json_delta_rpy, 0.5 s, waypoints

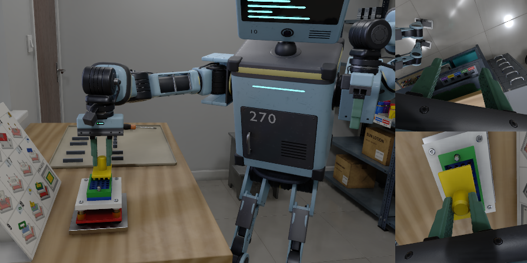R 625 -339 155, 0 0 -100, 58 -82 0, 23. L 381 245 295, 1 0 -100, 100 -1 1, 56. Base. Camera 1351 244 491, -88 -39 -26, -41 91 5

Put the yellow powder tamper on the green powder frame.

{"right": {"position": {"x": 4.6, "y": -4.8, "z": -23.2}, "grip": 0.12}, "left": {"position": {"x": 0.0, "y": 0.7, "z": -0.3}}, "base": {"forward": 0.2, "left": -0.4, "turn_left": 0.0}}
